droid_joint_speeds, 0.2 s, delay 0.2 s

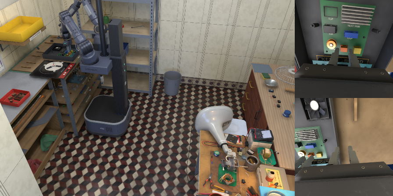R joints 4 34 -11 99 -20 45 1, 473 -304 121, 0 0 -100, 1 -100 0, 25. L joints -45 68 -5 80 -13 47 53, 416 -144 64, -2 0 -100, 1 -100 0, 27. Torso joints 558. Base. Camera -838 2051 1316, 14 -77 -62, -98 -19 1

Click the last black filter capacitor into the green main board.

[0.41, 0.09, 0.44, -0.16, 0.10, -0.51, -0.84, 0.71, 0.06, -0.03, 0.10, 0.00, -0.12, 0.04, 0.08, 0.76, 0.006, 0.000, 0.000, 0.00]
